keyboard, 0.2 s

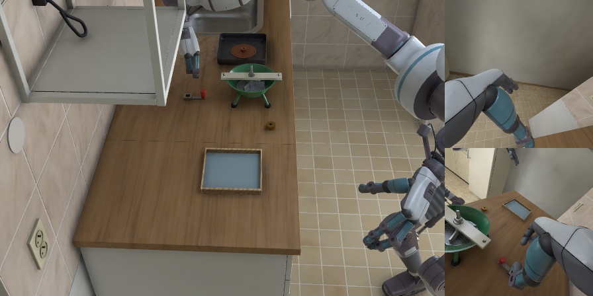R -124 1098 1567, 8 100 2, 13 1 -99, 30, tips 24 24 134, 24 93 135, 9 54 92. L 314 997 833, -80 59 14, 5 -17 98, 119, tips 21 14 152, 30 -130 154, 6 -130 154. Base. Camera 1216, -2 68 73, 100 3 0

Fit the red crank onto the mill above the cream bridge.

R> a17 f34 e8
